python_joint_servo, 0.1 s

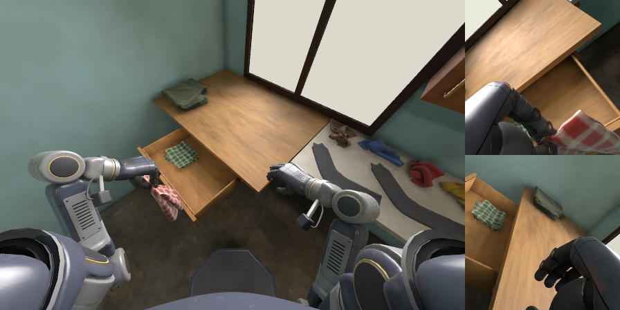R joints 12 -11 7 138 44 -86 -40, 360 -147 924, 28 19 -94, 77 54 34, 31, tips 15 24 124, 21 70 125, 4 70 125, -13 70 121, -28 72 109. L joints 69 27 -38 123 61 -115 -36, 351 266 938, 0 0 -100, -70 71 0, 0, tips 15 -33 124, 24 -48 125, 7 -47 125, -10 -43 56, -22 -42 51. Torso joints 553. Base. Head 0 52. Camera 106 2 1408, 62 0 -79, 0 -100 0
right.servo_j([0.212, -0.185, 0.121, 2.406, 0.759, -1.502, -0.690])
right.gripper.move(0.031)
right.move_thumb(0.015, 0.024, 0.124)
right.move_index(0.021, 0.070, 0.125)
right.move_middle(0.004, 0.070, 0.125)
right.move_ring(-0.013, 0.070, 0.121)
right.move_little(-0.028, 0.072, 0.109)
left.servo_j([1.212, 0.466, -0.671, 2.153, 1.063, -2.011, -0.621])
left.gripper.move(0.000)
left.move_thumb(0.015, -0.033, 0.124)
left.move_index(0.024, -0.048, 0.125)
left.move_middle(0.007, -0.047, 0.125)
left.move_ring(-0.010, -0.043, 0.056)
left.move_little(-0.022, -0.042, 0.051)
torso.move(0.553)
base.move(0.000, 0.000, 0.000)
head.move(0.001, 0.906)

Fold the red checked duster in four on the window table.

right.servo_j([0.212, -0.182, 0.121, 2.403, 0.758, -1.502, -0.689])
right.gripper.move(0.032)
right.move_thumb(0.015, 0.023, 0.125)
left.servo_j([1.210, 0.468, -0.672, 2.150, 1.061, -2.009, -0.620])
left.move_thumb(0.020, -0.072, 0.105)
left.move_index(0.018, -0.030, 0.116)
left.move_middle(0.003, -0.029, 0.113)
left.move_ring(-0.011, -0.043, 0.056)
left.move_little(-0.021, -0.041, 0.051)
